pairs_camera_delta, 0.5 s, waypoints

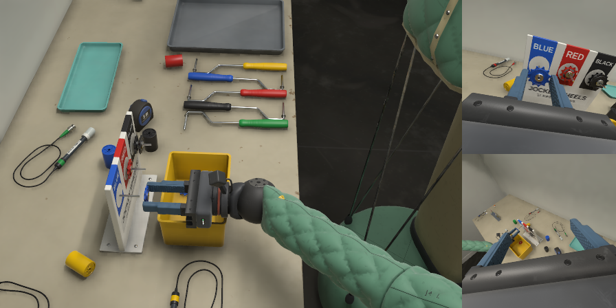R -81 -552 1095, -62 76 -19, -73 -47 50, 110. L -156 83 1063, -100 -4 3, 5 -71 70, 40. Camera 1762, 0 -70 -71

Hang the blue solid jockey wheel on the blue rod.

R: position x=-1 y=+0 z=+0 | L: position x=-13 y=+0 z=+1 grip=-10
